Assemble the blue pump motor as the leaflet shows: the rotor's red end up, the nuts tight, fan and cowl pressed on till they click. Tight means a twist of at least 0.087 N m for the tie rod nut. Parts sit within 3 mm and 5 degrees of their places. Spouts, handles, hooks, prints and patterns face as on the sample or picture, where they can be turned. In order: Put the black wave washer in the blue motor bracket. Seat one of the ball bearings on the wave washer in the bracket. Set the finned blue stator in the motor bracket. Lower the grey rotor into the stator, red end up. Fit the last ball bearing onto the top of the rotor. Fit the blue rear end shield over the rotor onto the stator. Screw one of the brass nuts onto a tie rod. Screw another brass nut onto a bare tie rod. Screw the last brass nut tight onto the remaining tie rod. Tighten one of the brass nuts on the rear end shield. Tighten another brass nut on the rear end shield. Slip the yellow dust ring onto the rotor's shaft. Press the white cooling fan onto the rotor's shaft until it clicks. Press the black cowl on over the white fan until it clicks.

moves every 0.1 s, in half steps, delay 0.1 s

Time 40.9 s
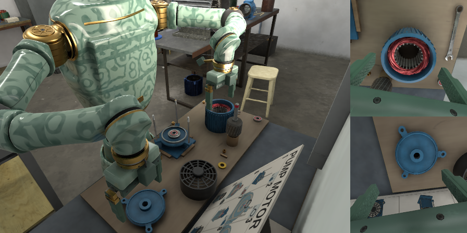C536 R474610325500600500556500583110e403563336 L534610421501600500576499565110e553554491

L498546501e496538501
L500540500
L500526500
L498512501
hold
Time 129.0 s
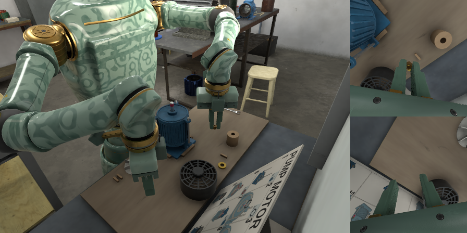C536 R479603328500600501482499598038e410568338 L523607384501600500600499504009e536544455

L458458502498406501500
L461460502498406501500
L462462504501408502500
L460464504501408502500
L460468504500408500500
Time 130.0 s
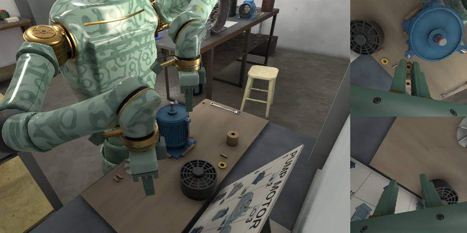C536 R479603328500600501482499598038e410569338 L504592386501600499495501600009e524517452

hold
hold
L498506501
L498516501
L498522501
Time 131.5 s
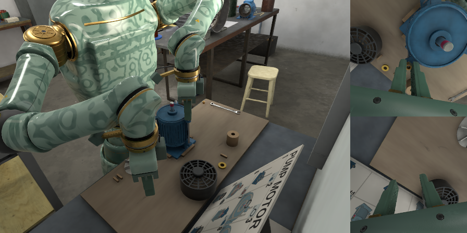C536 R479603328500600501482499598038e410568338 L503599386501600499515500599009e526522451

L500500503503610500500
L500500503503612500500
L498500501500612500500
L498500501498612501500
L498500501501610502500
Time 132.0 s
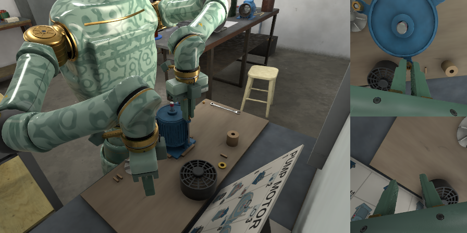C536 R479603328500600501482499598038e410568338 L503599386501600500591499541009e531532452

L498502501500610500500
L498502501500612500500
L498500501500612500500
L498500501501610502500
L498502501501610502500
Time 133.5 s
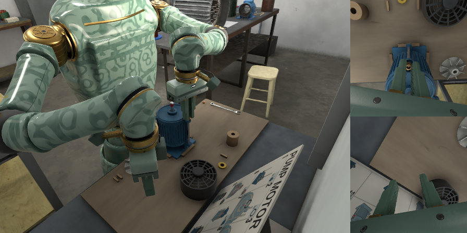C536 R479603328500600501482499598038e410568338 L504599385501600500412501453009e531561450

L497500502501612502500e490522497
L497500502500608503500e498506501
L500500503501588502500e501498502
L500500503500562500500e504494502
L500500503500534500500
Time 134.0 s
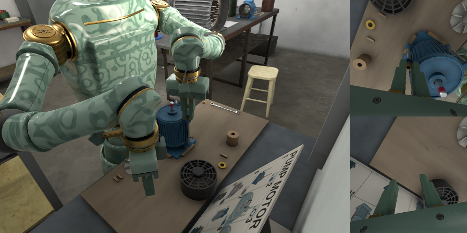C536 R479603328500600501482499598038e410568338 L503599385501600500409501541009e528565450

hold
hold
L500500503500500500510
L500500503500500500508
hold
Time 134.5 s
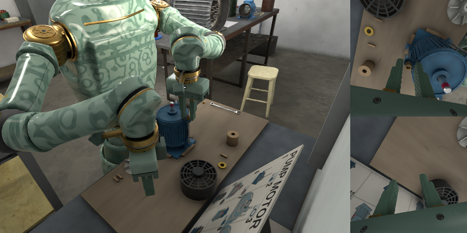C536 R479603328500600501482499598038e410568338 L503599385501600499413501550019e529565450

hold
hold
hold
L498498501500494500500
L498498501500462500500
L498500501500428500500
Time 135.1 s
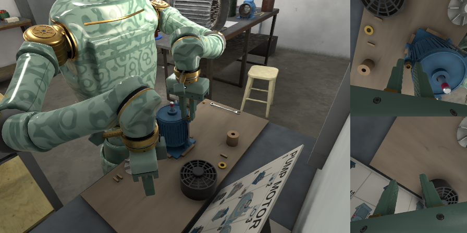C536 R479603328500600501482499598038e410568338 L503599385501600500411501545017e529565450

L500498500500404500500
L500498500500394500500
L500498500500388500500
L500500503500388500500
L500498503500388500500
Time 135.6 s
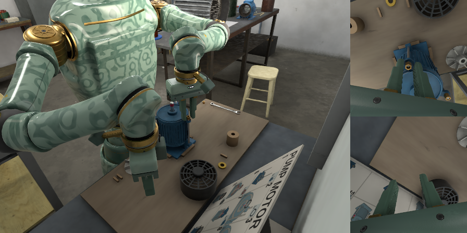C536 R479603328500600501482499598038e410568338 L503599385501600500410500456017e532556451

L498498501500388500500
L498498501502388499500
L498498501502388499500
L500498500500388500500
L498498501500388500500
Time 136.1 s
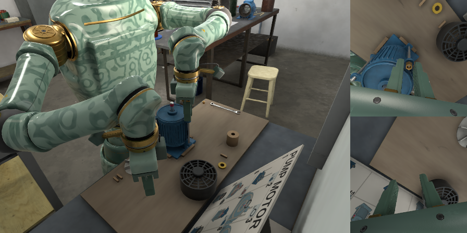C536 R479603328500600501482499598038e410568338 L503599385501600500493500400017e533545451

L501498502500388500500
L498498501500388500500
L498498501500390500500
L498498501500390500500
L500498500500388500500
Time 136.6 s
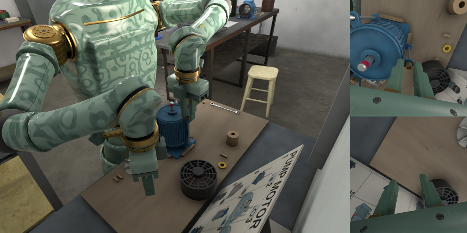C536 R479603328500600501482499598038e410568338 L503599386501600500582499443017e532535452

L500498500500388500500
L498498501500388500500
L498498501500388500500
L498498501500388500500
L500498500500388500500
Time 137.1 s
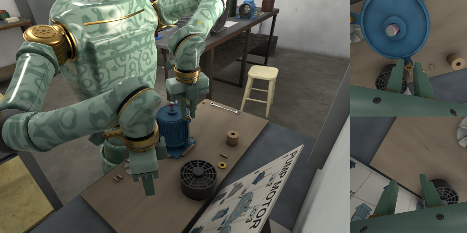C536 R479603328500600501482499598038e410568338 L503599386501600500591499542017e528525451

L500498500500390500500e483474498
L500498503500390500500e488482497
L500500503500396500500e497492502
L498498501500412500500e498496501
L500500500500446500500
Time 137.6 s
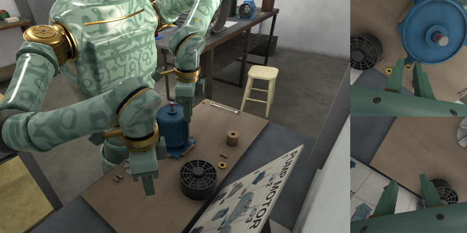C536 R479603328500600501482499598038e410568338 L503599386501600500514500599017e524519451

hold
L498500501
hold
L498498501500500500491
hold
hold
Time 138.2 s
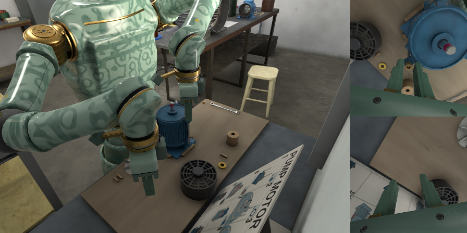C536 R479603328500600501482499598038e410568338 L503599386501600500499500600015e523519450

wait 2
L500500503500502500497
L500500503500508500507
L500500503500536500500
L498500501500570500500
L498500501500596500500
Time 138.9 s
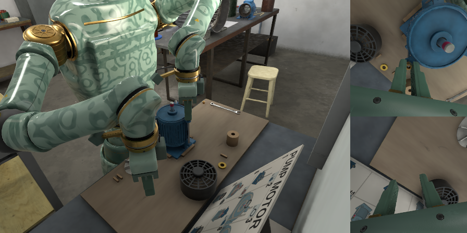C536 R479603328500600501482499598038e410568338 L503599386501600500510500600009e524520451

L500500503500608500500
L500500503500612500500
L500500503500614500500
L498500501501614502500
L498500501501612502500
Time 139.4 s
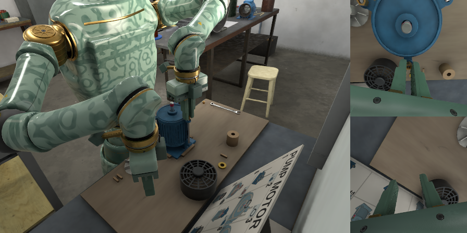C536 R479603328500600501482499598038e410568338 L503599386501600499588499548009e530530452

L498500501500612500500
L498500501500612500500
L498500501500612500500
L498500501500612500500
L498500501501612502500
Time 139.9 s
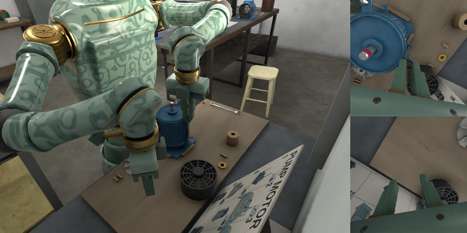C536 R479603328500600501482499598038e410568338 L503599385501600500586499449009e532541452

L498500501501612502500
L498500501498612501500
L497500502498612501500
L497500502500612500500
L497500502501612502500
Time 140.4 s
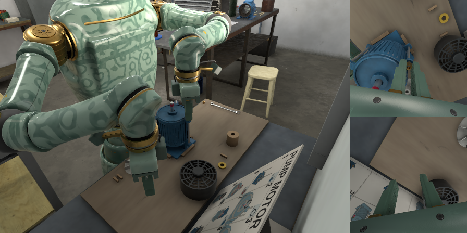C536 R479603328500600501482499598038e410568338 L503599385501600500500500400009e533551451

L497500502501612502500
L497500502500612500500
L497500502500612500500e489542496
L497500502501612502500
L498500504500612503500
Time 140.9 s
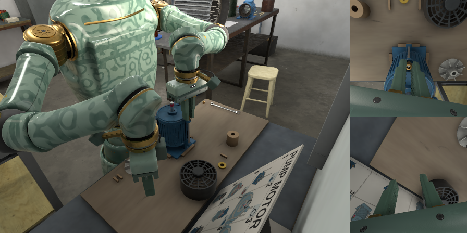C536 R479603328500600501482499598038e410568338 L503599385502600500414501449009e531560450

L498500504500612503500e492524499
L500500503500604500500e494510499
L500500503500588500500e497502500
L500500503501552502500
hold
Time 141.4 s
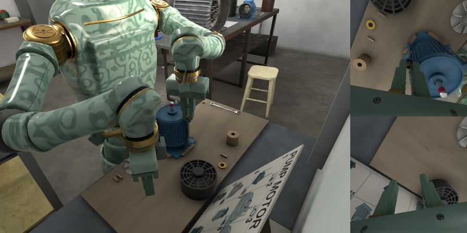C536 R479603328500600501482499598038e410568338 L503599385501600499409501542009e529566450

L500500503500502500500
hold
hold
L500500503502500499510
L500500503502500499508
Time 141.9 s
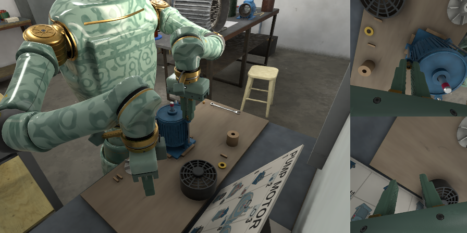C536 R479603328500600501482499598038e410568338 L503599385501600499413501550009e528566450

hold
L498498501500498500500
hold
hold
L500500500500494500500
L500500500500462500500
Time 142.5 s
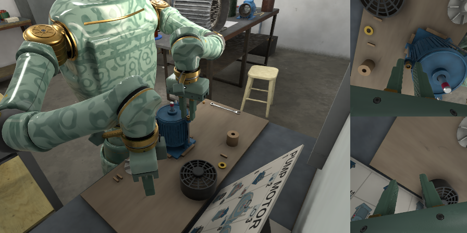C536 R479603328500600501482499598038e410568338 L503599385501600500413501549017e528566450

L498498501500428500500
L500498503500404500500
L498498501500394500500
L500498500500390500500
L500498500500388500500
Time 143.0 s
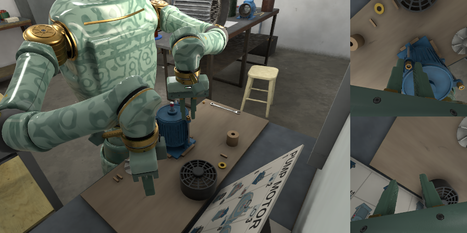C536 R479603328500600501482499598038e410568338 L503599385501600500401501486017e531559451

L500498503499386498500e508470504
L498498501499388498500
L498498501500388500500
L500498500500388500500
L500500500500388500500
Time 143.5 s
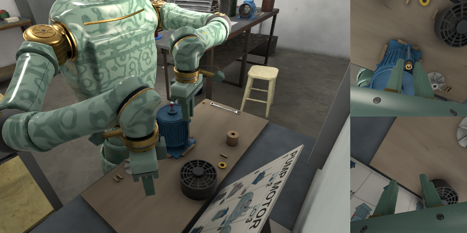C536 R479603328500600501482499598038e410568338 L503599385501600499463500407017e533550452

L498500501500388500500
L498498501500388500500
L498498501500388500500
L501498502500388500500
L500498503500390500500
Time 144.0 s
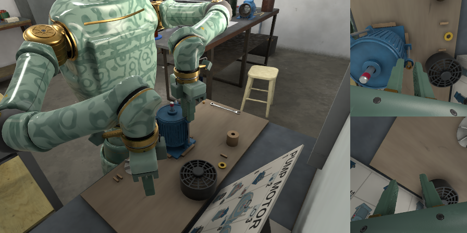C536 R479603328500600501482499598038e410568338 L503599385501600500561499421017e532539452

L498498501500388500500
L498498501500388500500
L500498500500388500500
L500498500498388501500
L498498501498388501500
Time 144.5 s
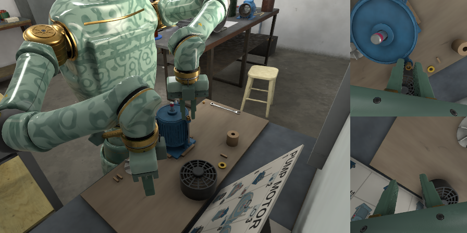C536 R479603328500600501482499598038e410568338 L503599386501600500599499512017e529529451

L498498501500390500500
L498498501500388500500
L500498500500390500500
L498500501500398500500e494492499
L498498501500412500500
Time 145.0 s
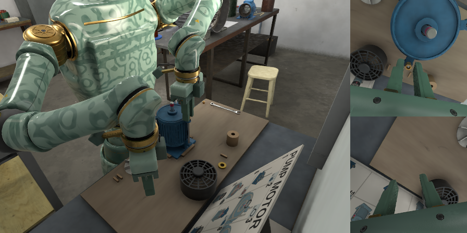C536 R479603328500600501482499598038e410568338 L503599386501600500540500591017e524520451

L501500502500446500500
L500498500
hold
hold
L500500503500500500491
